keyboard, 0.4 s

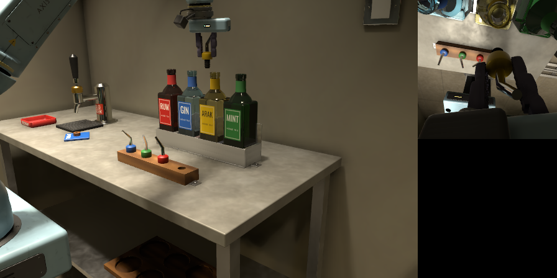R -19 37 972, 3 100 8, 95 0 -32, 27. Base. Camera 343, 0 28 96, 100 1 0

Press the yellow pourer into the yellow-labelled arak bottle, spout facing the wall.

> d13 r1 w15 q1 x10
